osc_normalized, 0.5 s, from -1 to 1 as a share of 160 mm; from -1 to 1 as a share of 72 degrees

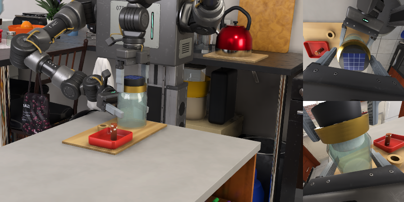R 473 192 935, 34 92 -18, 94 -35 0, 93. L 472 188 1017, 0 0 -100, -97 22 0, 99. Camera 1824 941 1363, -86 -44 -25, -46 89 3

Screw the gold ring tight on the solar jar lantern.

[0.000, 0.000, 0.000, 0.000, 0.000, 0.000, -0.49, 0.000, 0.000, 0.000, 0.000, 0.000, 0.004, -0.40]
